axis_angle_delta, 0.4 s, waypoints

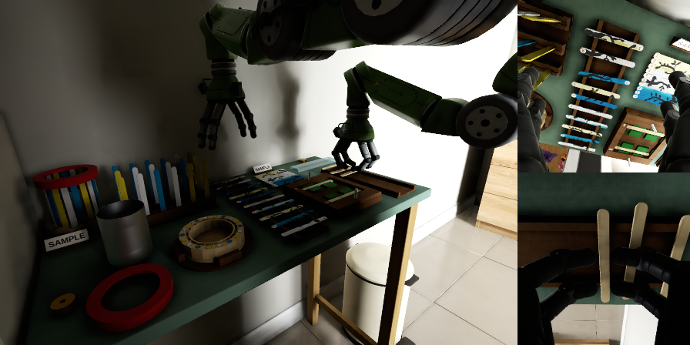R 465 -186 22, 0 0 -100, 100 6 0, 12, tips 18 -14 130, 18 14 131, -18 14 131, -18 -14 130. L 588 151 147, 0 0 -100, 32 -95 0, 126, tips 18 74 147, 18 -74 147, -18 -74 147, -18 74 147. Base. Camera -18 440 280, 81 -50 -33, -54 -84 -4

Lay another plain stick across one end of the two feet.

right position: 0.1 0.1 -1.0; gripper: 1.2; thumb: 0.0 0.1 0.0; index: 0.0 -0.1 0.0; middle: 0.0 -0.1 0.0; ring: 0.0 0.1 0.0
base: 0.0 0.0 0.0
